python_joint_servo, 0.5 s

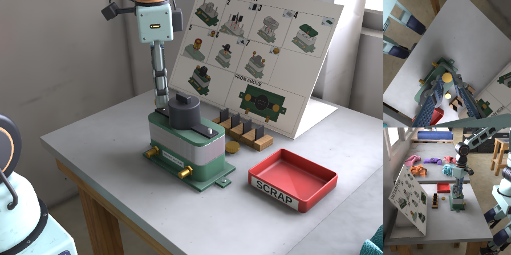R joints -15 7 -4 117 0 56 -133, 410 71 140, 0 0 -100, 59 81 0, 28. Torso joints 279. Camera -55 -538 513, 57 64 -51, 73 -68 -5
arm.servo_j([-0.256, 0.119, -0.073, 2.043, 0.007, 0.979, -2.328])
arm.gripper.move(0.028)
torso.move(0.279)

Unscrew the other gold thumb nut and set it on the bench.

arm.servo_j([-0.307, 0.124, -0.131, 2.039, 0.020, 0.986, -1.398])
arm.gripper.move(0.043)
